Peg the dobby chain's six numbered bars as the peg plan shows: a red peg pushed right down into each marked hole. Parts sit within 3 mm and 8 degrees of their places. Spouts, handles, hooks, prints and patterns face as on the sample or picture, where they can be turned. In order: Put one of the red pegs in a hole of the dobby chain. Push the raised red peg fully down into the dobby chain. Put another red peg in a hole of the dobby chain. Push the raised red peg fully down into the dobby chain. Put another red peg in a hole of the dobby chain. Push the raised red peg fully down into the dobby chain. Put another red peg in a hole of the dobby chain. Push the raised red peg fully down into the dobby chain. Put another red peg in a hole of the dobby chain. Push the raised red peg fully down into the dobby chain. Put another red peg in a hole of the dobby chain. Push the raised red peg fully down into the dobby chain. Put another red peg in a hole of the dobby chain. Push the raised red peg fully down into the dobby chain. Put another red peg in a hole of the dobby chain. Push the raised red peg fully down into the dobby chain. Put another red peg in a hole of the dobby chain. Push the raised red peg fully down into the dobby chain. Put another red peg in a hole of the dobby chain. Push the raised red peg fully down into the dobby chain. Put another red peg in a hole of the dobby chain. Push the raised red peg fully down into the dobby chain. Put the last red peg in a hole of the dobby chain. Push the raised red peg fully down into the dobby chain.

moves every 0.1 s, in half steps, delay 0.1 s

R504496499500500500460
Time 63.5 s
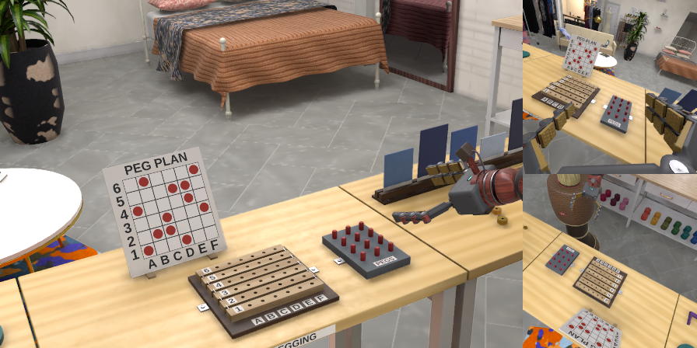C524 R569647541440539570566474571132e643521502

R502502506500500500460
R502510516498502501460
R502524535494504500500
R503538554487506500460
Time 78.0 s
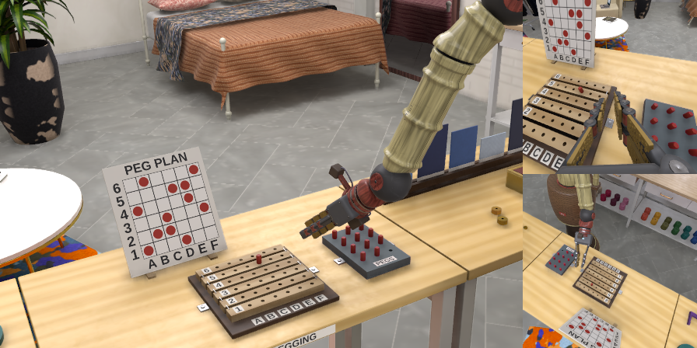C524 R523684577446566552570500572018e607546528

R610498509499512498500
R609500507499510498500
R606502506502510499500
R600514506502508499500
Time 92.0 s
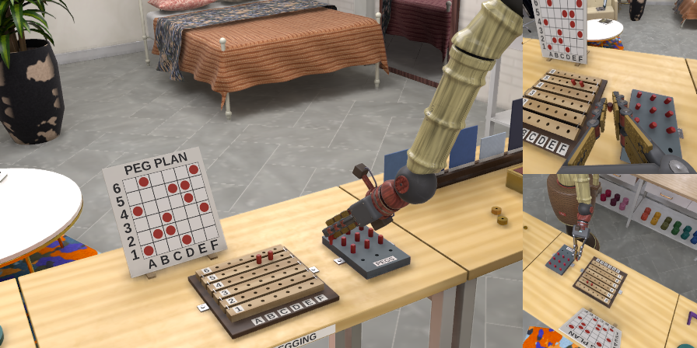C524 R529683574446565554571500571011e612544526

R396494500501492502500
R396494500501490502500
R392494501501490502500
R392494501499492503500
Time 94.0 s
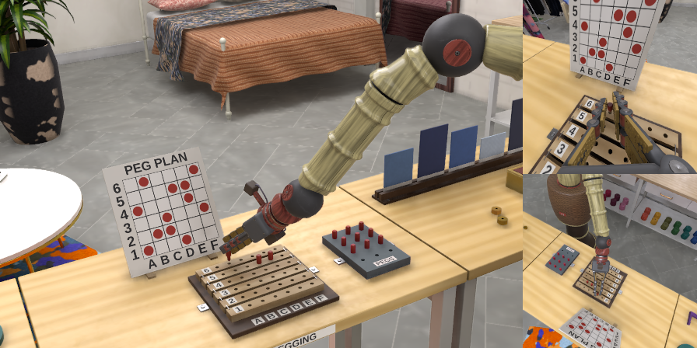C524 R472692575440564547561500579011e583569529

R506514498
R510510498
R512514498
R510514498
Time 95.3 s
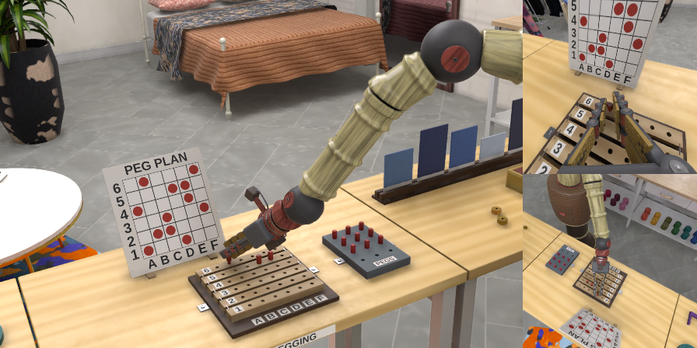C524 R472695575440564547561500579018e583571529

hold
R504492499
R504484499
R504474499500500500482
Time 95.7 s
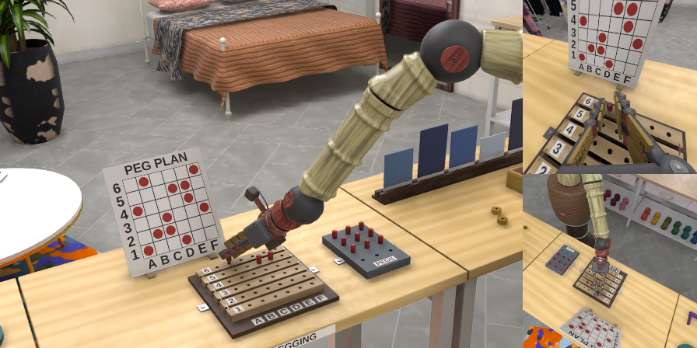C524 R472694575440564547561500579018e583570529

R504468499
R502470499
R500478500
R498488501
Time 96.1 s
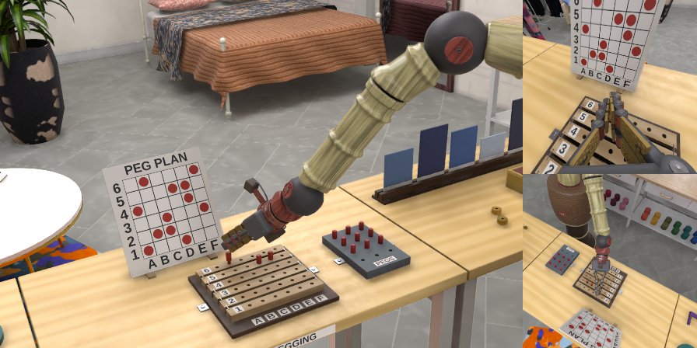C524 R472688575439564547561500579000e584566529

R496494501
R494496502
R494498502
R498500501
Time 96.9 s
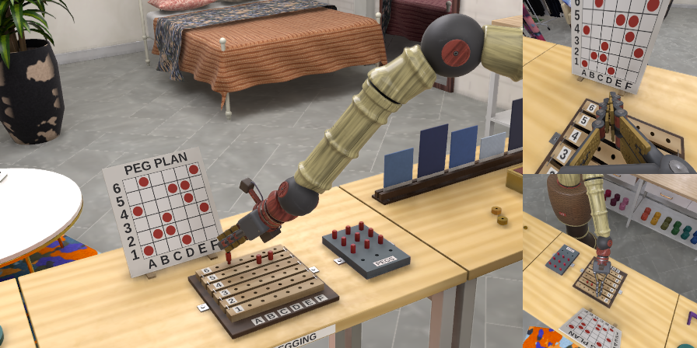C524 R469689575439564547561499579000e583568529

R514540497
R514548497
R515550499
R516548498
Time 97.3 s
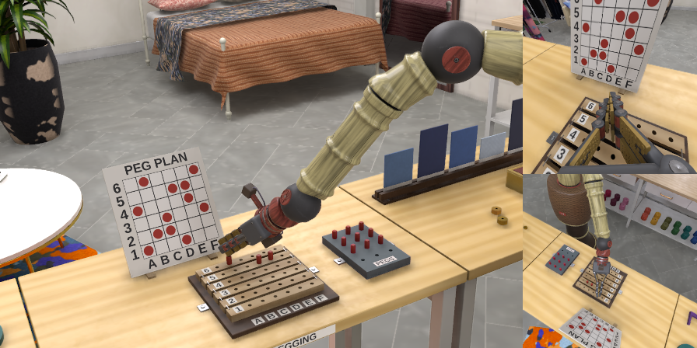C524 R470692575438562548561500579000e582571529

R516550498
hold
hold
R513538500
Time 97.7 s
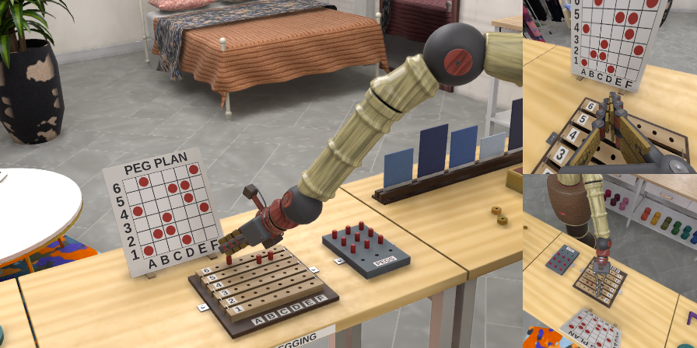C524 R470692575438561548561500579000e582572529

R509522501495500493518
R506496500
R509470501
R532454505498502501500
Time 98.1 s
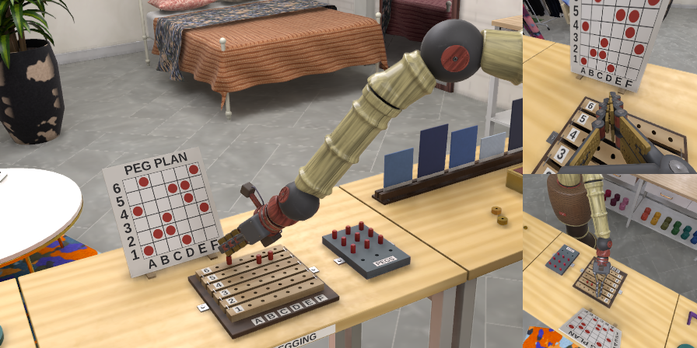C524 R470692575440564547561499579000e582570529

R561448510499504503500
R590466514500506500500
R602484518500508500500
R607498521500510500500
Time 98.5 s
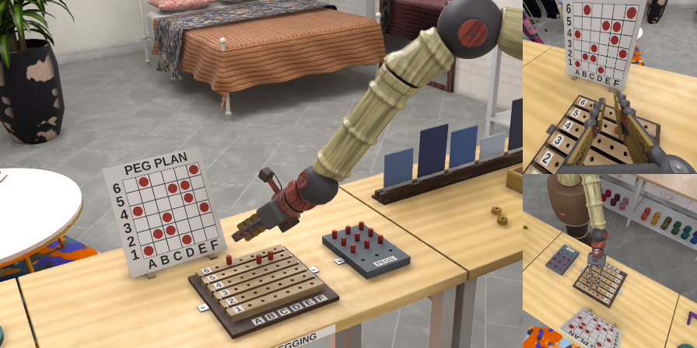C524 R486684578441564549564500577018e592558529

R607502521500512500500
R607500521499512498500
R607498521499512498500
R609498520499514498500
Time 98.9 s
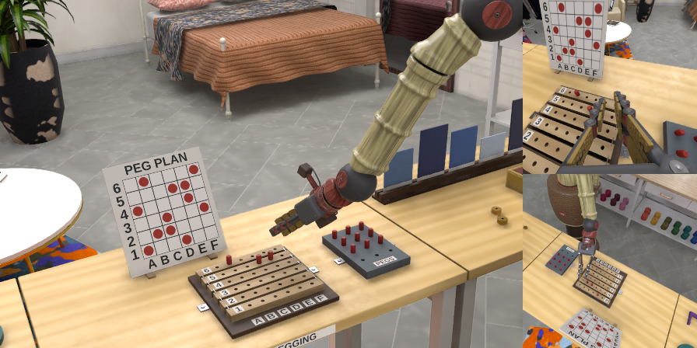C524 R508684582445564553570501572018e602552530

R609500520502514499500
R607500521502514499500
R608498522499514498500
R608498522499514498500
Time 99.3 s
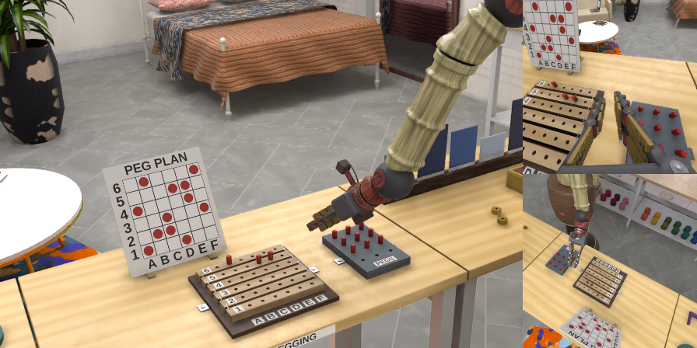C524 R530684586450565558576500565018e611547531

R609498520500512500500
R609500520502512499500
R607502519501512497500
R599512519499510498500
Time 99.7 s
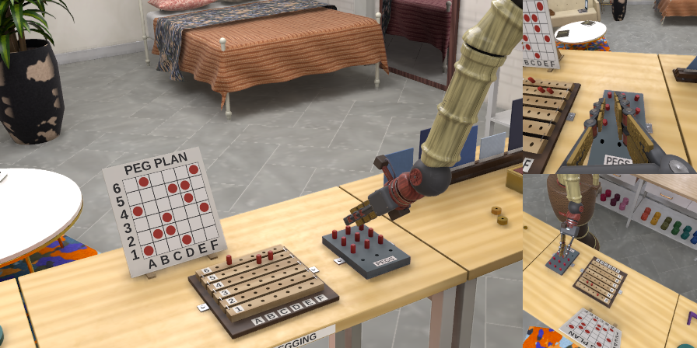C524 R552685590455565562581500558018e621543533

R583524517500508500500
R555528512
R525526506
R506514500
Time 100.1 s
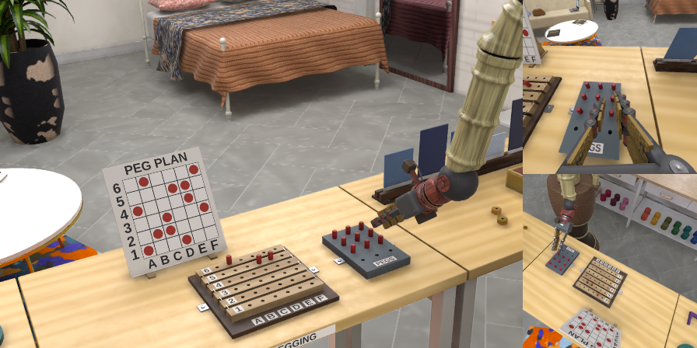C524 R564690592457565563583500556018e623545535

hold
R504496499
hold
hold
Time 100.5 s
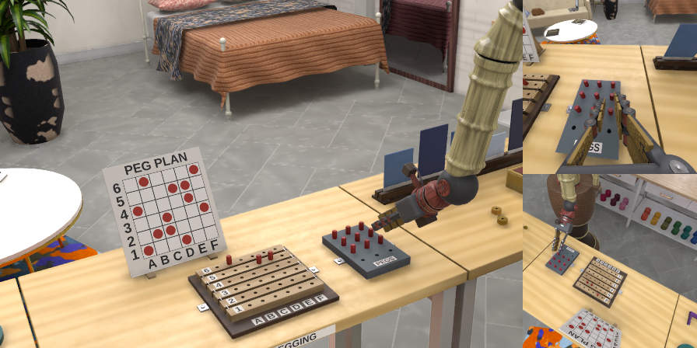C524 R564691592458565563583500556018e622547535

hold
R502504499
R502510499
R504522499
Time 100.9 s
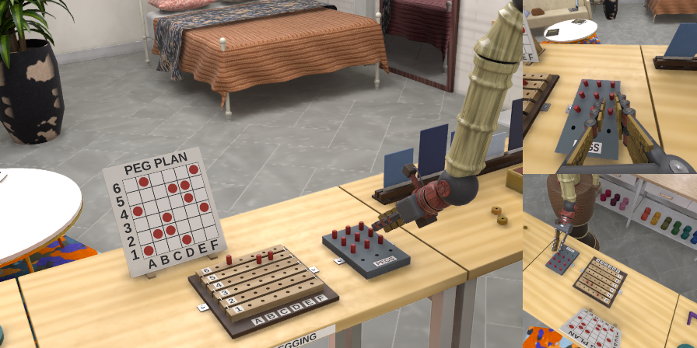C524 R564692592458565563583500556018e621548536

R504528499
R504524499
R502514499
hold
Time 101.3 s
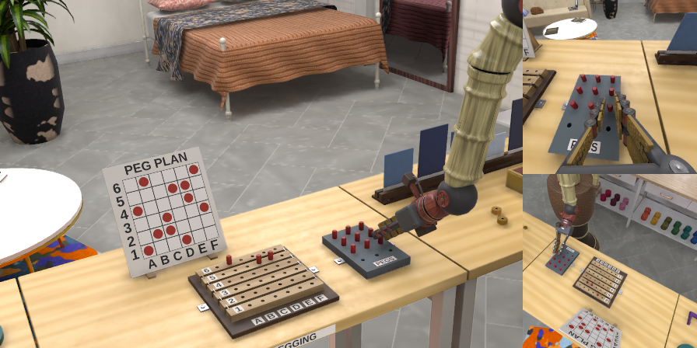C524 R564698592458565563583500555018e619551537

hold
R503496501
R503496501500500500482
hold
hold
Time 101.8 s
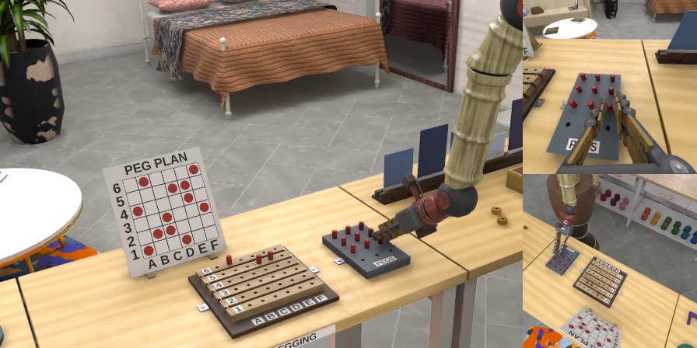C524 R564698592458565563583500556018e618552537

hold
hold
hold
hold
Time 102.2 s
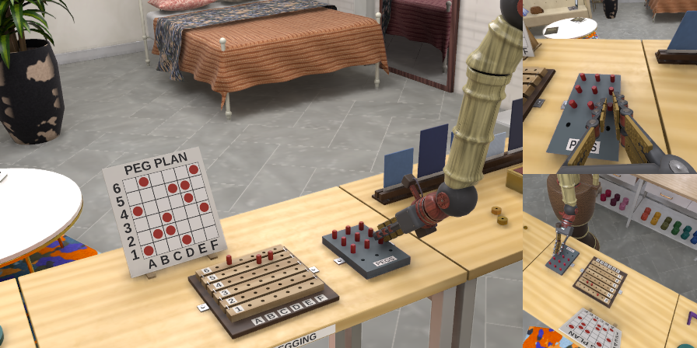C524 R564698592458565563583500556012e618552537

hold
hold
hold
R504486499
R502472499
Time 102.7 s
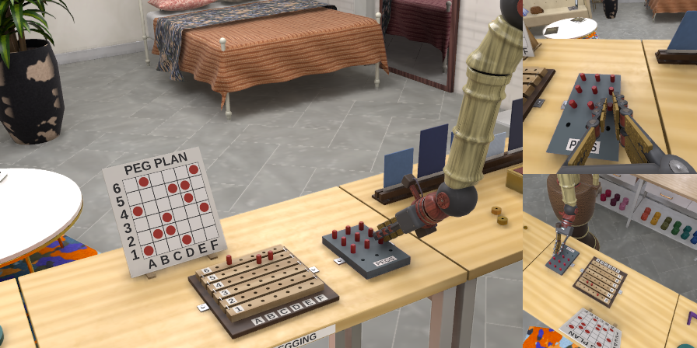C524 R564698592458565563583500556011e618552537

R499450498
R494434494500498500500
R469434486500496500500
R445450477500494500500
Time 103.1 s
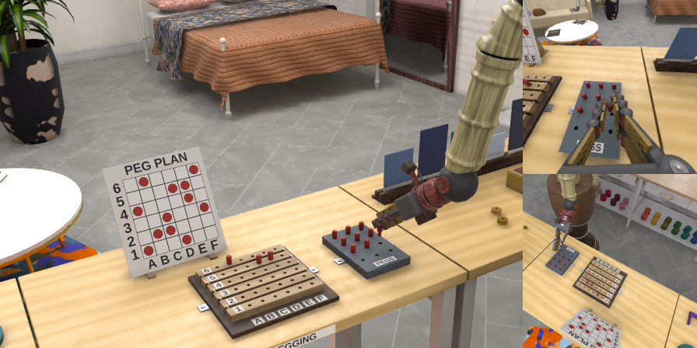C524 R563687591457565563583500556011e623545535

R421474469500492500500
R405490462500488500500
R400496460500486500500
R404494458499486503500
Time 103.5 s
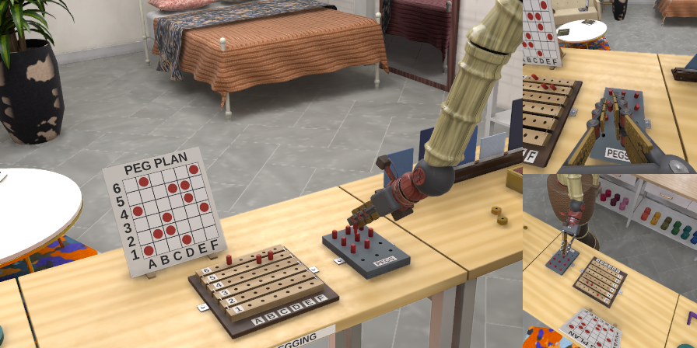C524 R542683584453565560578499563011e617543529

R406494458499486503500
R404494458499484503500
R402496459500484500500
R403496461500484500500
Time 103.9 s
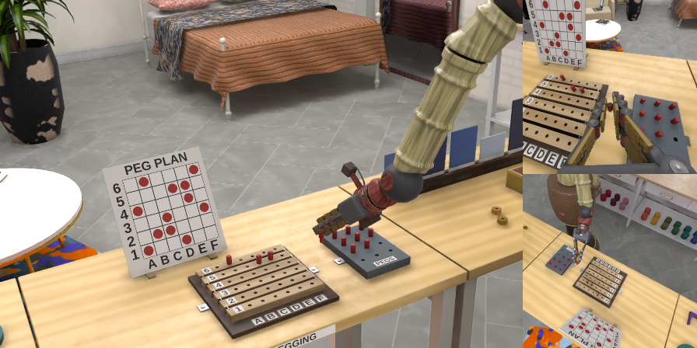C524 R524683576447565555572500569011e611546527

R402496459499484503500
R404494458499482503500
R407494460501484502500
R405494460500486500500
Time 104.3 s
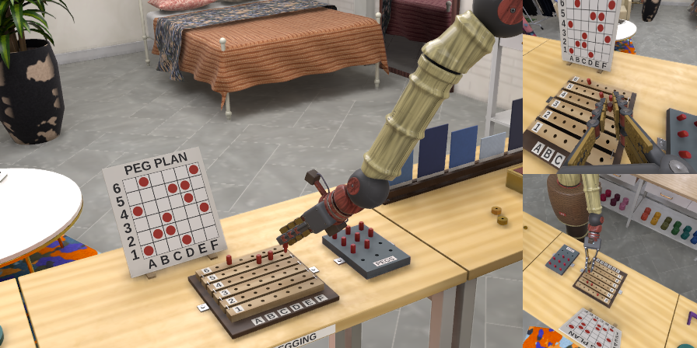C524 R503683568442565549564499577011e603551524

R402496459498486501500
R403496461499486503500
R414508463499488503500
R427518469501492502500
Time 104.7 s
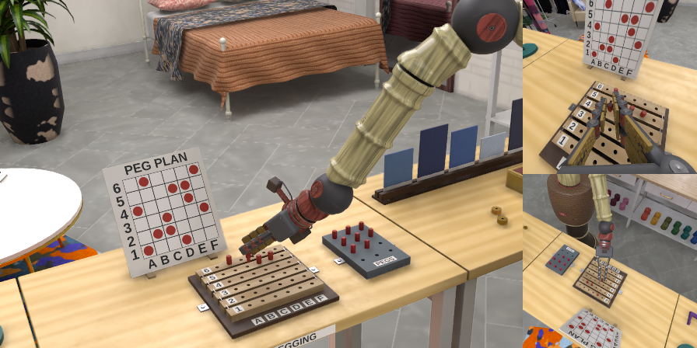C524 R482684560438565543557500582011e593556522

R455524480
R482522492
R499512498499498503500
R504502501
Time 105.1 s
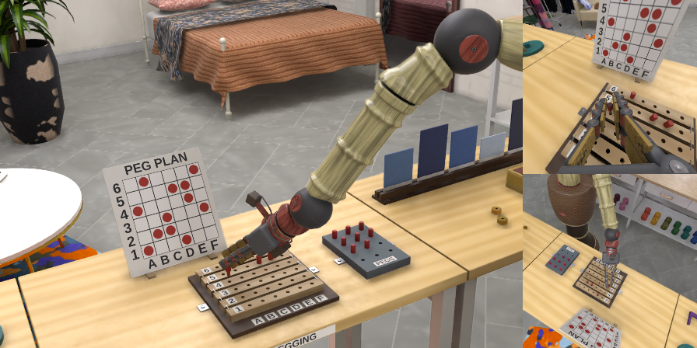C524 R473689556436565542555500584011e586564520

hold
hold
R503504501
R503510501
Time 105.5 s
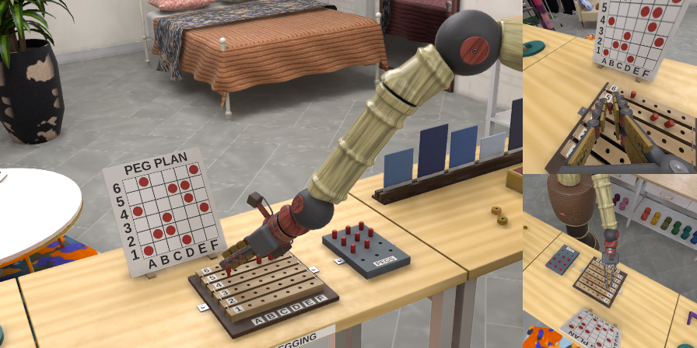C524 R473690556436565541554500584011e586565520

R503514501
R504514501500500500500
R506514500
R510512498
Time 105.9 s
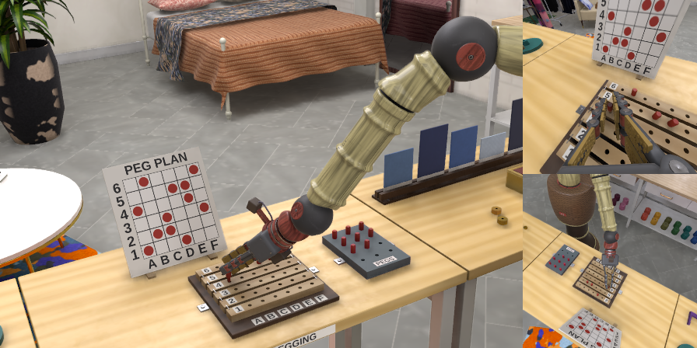C524 R473693556436565541554500584011e585567520

R510512498
R512514498
hold
hold
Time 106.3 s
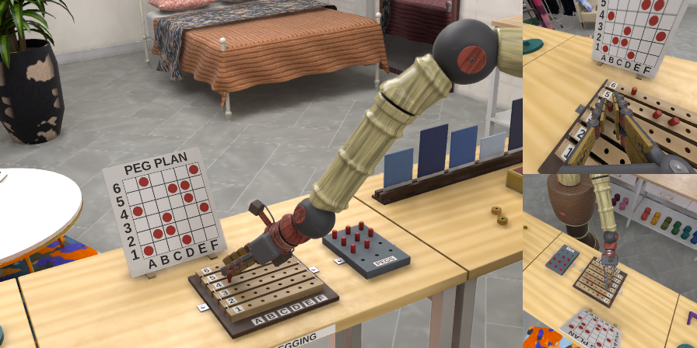C524 R473694556435564541554501584011e585569520

hold
R506506500
R502500499499500496510
R502498499499500498507
hold
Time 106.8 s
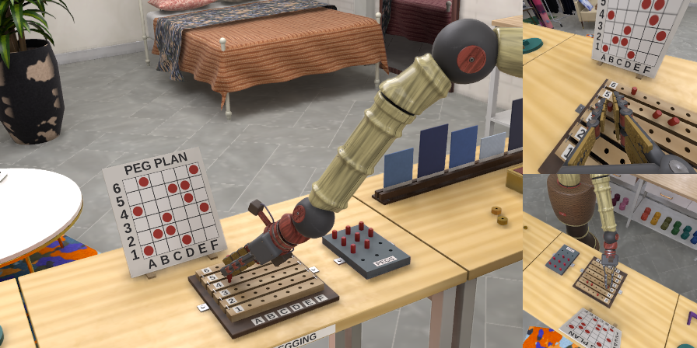C524 R473694556436564541554500584011e585569520

hold
hold
hold
R504494501
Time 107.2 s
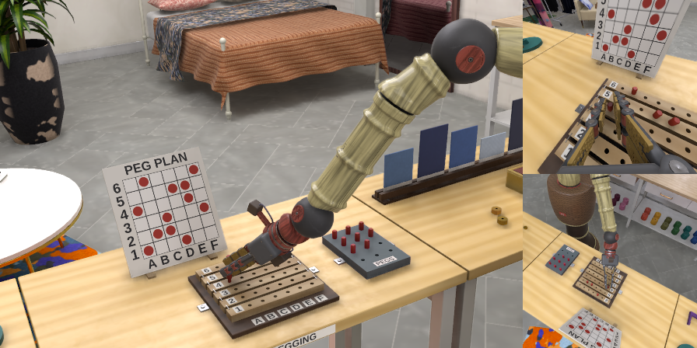C524 R473694556436565541554500584018e585569520

R504484501500500500500
R504474501500500500482
R504468499
R504470499
